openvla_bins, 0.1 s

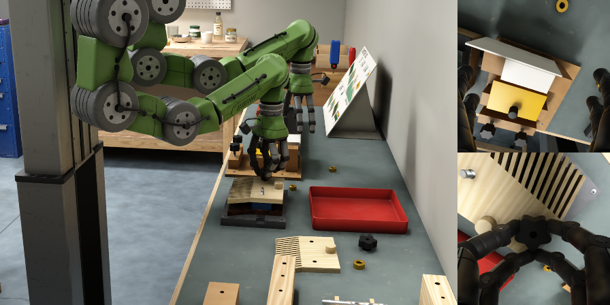R 101 45 1517, -2 95 32, -59 -27 77, 24, tips 19 -20 146, 18 20 146, -18 7 143, -18 -5 142. L 205 -90 1753, -1 95 32, 20 32 -93, 126, tips 18 74 147, 18 -74 147, -18 -74 147, -18 74 147. Base. Camera 620, 1 -95 -32

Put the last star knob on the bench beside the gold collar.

126 128 129 128 87 114 19 128 127 129 128 128 128 128 129 129 128 127 129 128 128 128 128 128 128 255 128 128 128 128 128 128 128 128 128 128 128 128 128 128 128
